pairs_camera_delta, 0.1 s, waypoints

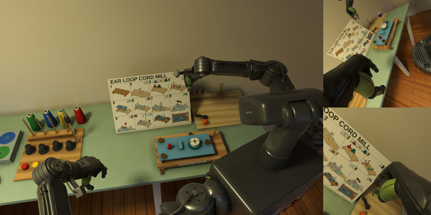R 129 -100 1153, 2 68 73, -24 -71 66, 6, tips 15 31 125, 15 62 126, 6 44 74, -10 40 65, -21 39 59. L -229 263 840, 4 71 71, -61 58 -54, 25, tips 15 -19 125, 15 -74 125, 7 -44 74, -10 -40 66, -21 -39 60. Base. Camera 1770, -3 -70 -71

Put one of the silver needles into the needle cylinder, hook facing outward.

R: position x=+29 y=-31 z=+29 rotation rx=-0.7 ry=-1.1 rz=-1.0 grip=+1 thumb thumb_x=+0 thumb_y=+0 thumb_z=+0 index index_x=+0 index_y=+1 index_z=+0 middle middle_x=+0 middle_y=+0 middle_z=+1 ring ring_x=+0 ring_y=+0 ring_z=+0 little little_x=+0 little_y=+0 little_z=+0 | L: position x=-1 y=+0 z=+0 rotation rx=-0.2 ry=+0.0 rz=-0.3 grip=-1 thumb thumb_x=+0 thumb_y=+0 thumb_z=+0 index index_x=+0 index_y=+0 index_z=+0 middle middle_x=+0 middle_y=+0 middle_z=+0 ring ring_x=+0 ring_y=+0 ring_z=-1 little little_x=-1 little_y=+0 little_z=+0 | base forward=+0 left=+0 turn_left=+0.0
